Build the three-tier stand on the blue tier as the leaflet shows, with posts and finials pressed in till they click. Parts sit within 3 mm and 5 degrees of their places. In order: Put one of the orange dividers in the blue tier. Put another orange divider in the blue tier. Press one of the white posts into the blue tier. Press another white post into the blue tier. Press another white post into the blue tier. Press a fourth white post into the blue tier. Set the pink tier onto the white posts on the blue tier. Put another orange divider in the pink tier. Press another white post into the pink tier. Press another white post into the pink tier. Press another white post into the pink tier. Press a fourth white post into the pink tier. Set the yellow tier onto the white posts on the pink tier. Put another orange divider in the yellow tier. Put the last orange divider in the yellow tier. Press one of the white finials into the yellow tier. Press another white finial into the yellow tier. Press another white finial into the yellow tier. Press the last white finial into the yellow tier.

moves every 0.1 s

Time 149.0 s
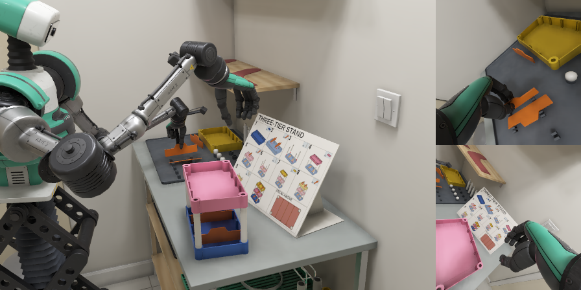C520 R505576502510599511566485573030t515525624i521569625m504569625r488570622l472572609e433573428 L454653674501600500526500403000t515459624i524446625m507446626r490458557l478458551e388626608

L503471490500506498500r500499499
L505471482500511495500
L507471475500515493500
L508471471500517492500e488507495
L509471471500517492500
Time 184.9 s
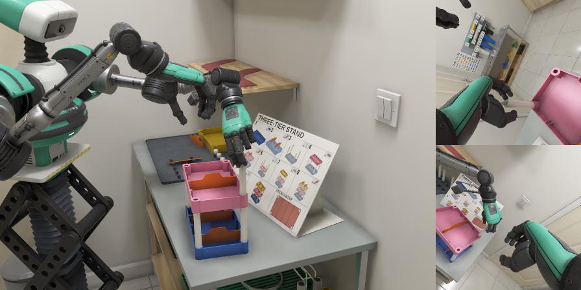C520 R481565470513599507588485546030t515525624i521569625m504569625r488570622l472572609e388569441 L509602503531595497510500600032t515476624i524429625m506430625r490460562l478460556e446572590

L495483501r500500502l500500502
L492474503500500501500r500500502
L490466508500501501500r500500502
L489462515501502502500r500500502l501500501
L488460525503503504500
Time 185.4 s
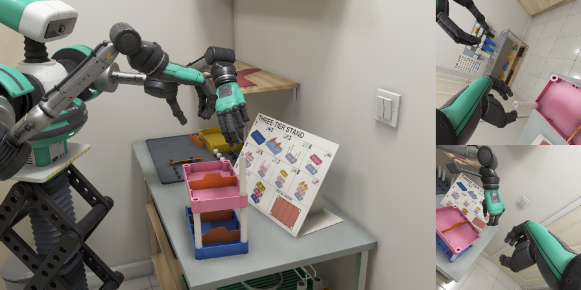C520 R481565470513599507588485546030t515525624i521569625m504569625r488570622l472572609e388569441 L504587507529596498511499599032t515477624i524429625m506430625r490460565l478460558e448569593

L488458533504504506500
L488459537505505507500l500501501
L487459538505505508500
L487458538505505508500e501476515
L487459538504506507500e502472515
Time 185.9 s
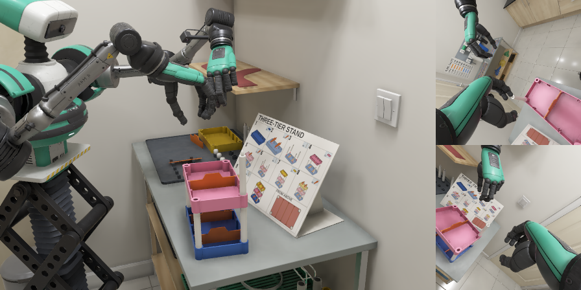C520 R481565470513599507588485546030t515525624i521569625m504569625r488570622l472572609e388569441 L497566526517598503520493598032t515477624i524429625m506430625r490460566l478461560e450559601

L488460538504505507500
L488467538504504506500
L488484537503500504500
L489505536501496500500
L489527535498491497500
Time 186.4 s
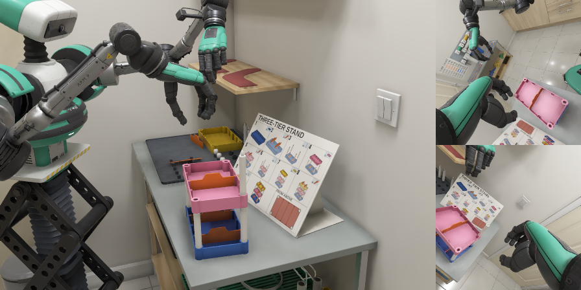C520 R481565470513599507588485546030t515525624i521569625m504569625r488570622l472572609e388569441 L491558545513599506520491598032t515477624i524429625m506430625r490460566l478461560e451556613

L489541534497489495500
L488547533496488494500e488542560
L488548532496487494500
L488549531496487494500
L488548531496487494500
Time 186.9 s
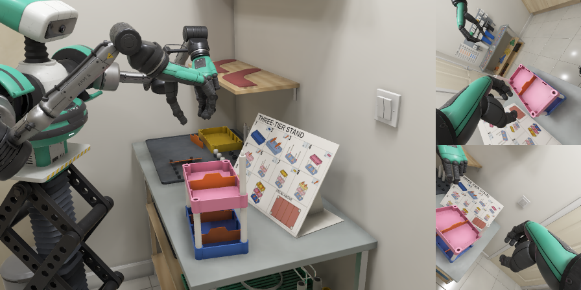C520 R481565470513599507588485546030t515525624i521569625m504569625r488570622l472572609e388569441 L486580560522597504500496600032t515477624i524429625m506430625r490460566l478461560e443576643

L488547531496488494500
L488547532497488493500
L488548532497487493500
L489547532497487493500
L493543533498488493500
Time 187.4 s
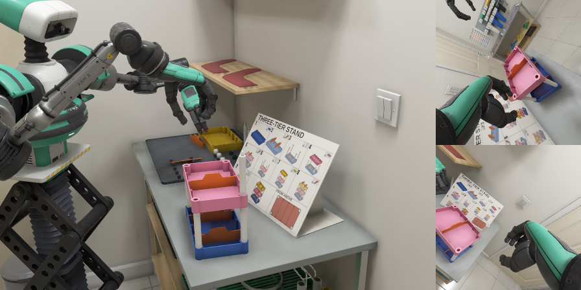C520 R481565470513599507588485546030t515525624i521569625m504569625r488570622l472572609e388569441 L479607577534594504476505597032t515477624i524429625m506430625r490460566l478461560e422583668

L500537536500488493500
L510528540504487492500
L519521544507486492500
L523517547509486492500
L525516548510485492500
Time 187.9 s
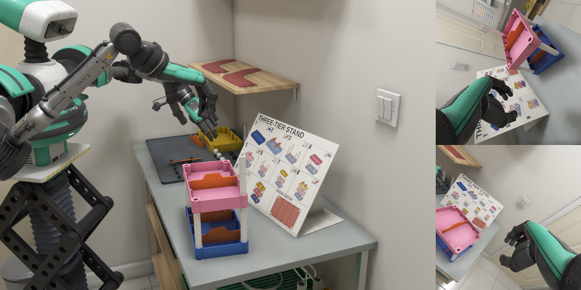C520 R481565470513599507588485546030t515525624i521569625m504569625r488570622l472572609e388569441 L487619600544587521454501589032t515477624i524429625m506430625r490460566l478461560e407574679

L526515548510485492500
L526515548510485491500
L526515548510486491500
L526515548510486492500
L526515548509485492500
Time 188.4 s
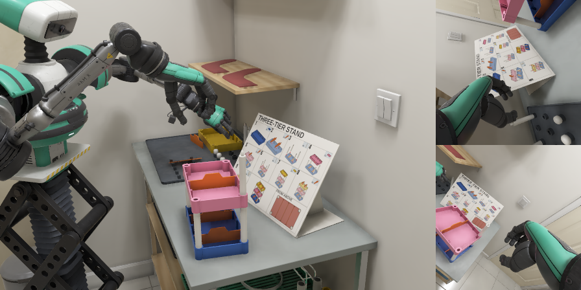C520 R481565470513599507588485546030t515525624i521569625m504569625r488570622l472572609e388569441 L500627625547575547433496574032t515477624i524429625m506430625r490460566l478461560e404572681

L526515548509485491500
R500500500 L526516548510485491500
L527516548510485491500e507515494
L527516548510485492500
L527515547510486492500
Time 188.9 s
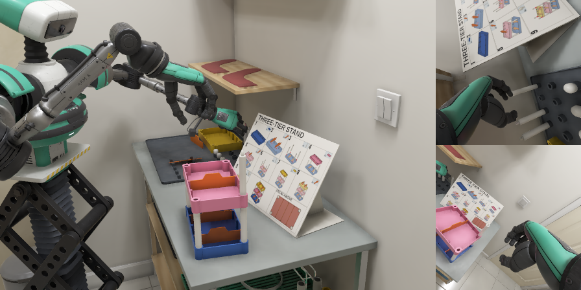C520 R481565470513599507588485546030t515525624i521569625m504569625r488570622l472572609e388569441 L512633649543560568417496556032t515477624i524429625m506430625r490460566l478461560e407579678

L525516546509486492500
L523515542508487492500
L518511532506490494500
L511506520505494496500
L505502508
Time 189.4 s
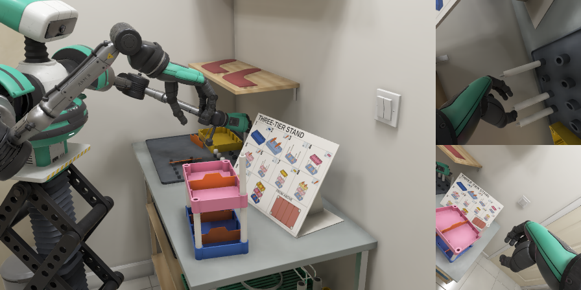C520 R481565470513599507588485546030t515525624i521569625m504569625r488570622l472572609e388569441 L522639669534546582408499539032t515477624i524429625m506430625r490460566l478461560e411588673

L501501502501499499500
hold
L500500500
hold
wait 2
L500502501
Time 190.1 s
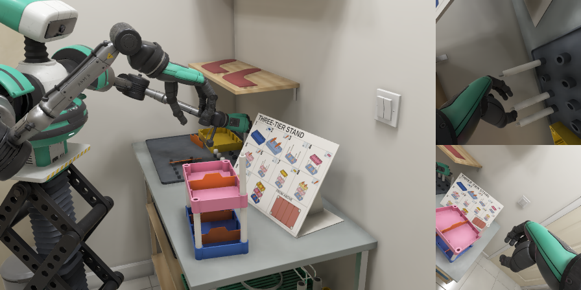C520 R481565470513599507588485546030t515525624i521569625m504569625r488570622l472572609e388569441 L523639669534545582408500538032t515477624i524429625m506430625r490460566l478461560e411589672

L501505503499500500500
L503509508
L505510512
L506511515500501500500
L507509515
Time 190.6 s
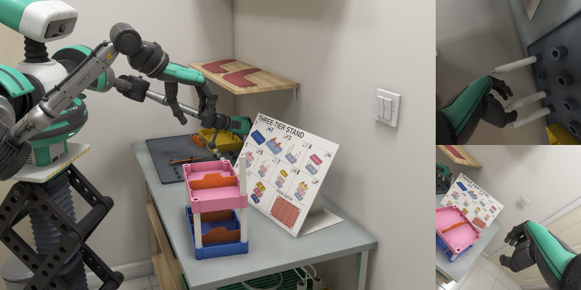C520 R481565470513599507588485546030t515525624i521569625m504569625r488570622l472572609e388569441 L525644674534546582408500539032t515477624i524429625m506430625r490460566l478461560e411591672

L505507513
L504504509
L501502505
hold
L500500500
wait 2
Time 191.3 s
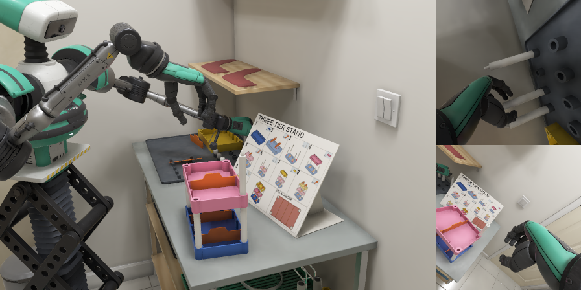C520 R481565470513599507588485546030t515525624i521569625m504569625r488570622l472572609e388569441 L526646677535546582408500539032t515477624i524429625m506430625r490460566l478461560e412592671

hold
Lt500495500i500504500m500505500
hold
Li500504500m500505500
Lt500496500i500504500m500505500
Lt500496500i500504500m500505500
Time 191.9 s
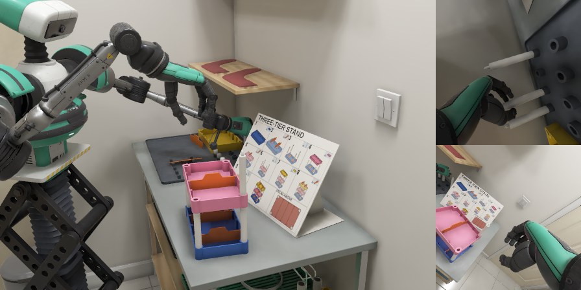C520 R481565470513599507588485546030t515525624i521569625m504569625r488570622l472572609e388569441 L526646677535546582408500539020t515471624i524435625m506437625r490460566l478461560e412592671

Li500504500m500505500
Lt500496500i500505500m500505500
Lt500501500i500505500m501500500
Li500505500
Li500505500m500499499
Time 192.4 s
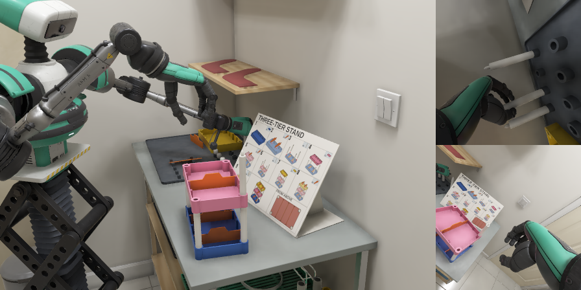C520 R481565470513599507588485546030t515525624i521569625m504569625r488570622l472572609e388569441 L526646677535546582408500539016t515471625i524441626m507439626r490460566l478461560e412592671

Lt500497499i500500499m500502499
Lt500491498i499501499m499504499r500500499l501500499
Lt500493498i500500499r500500497l501500497
Lt500495499
Li500502499r500500497
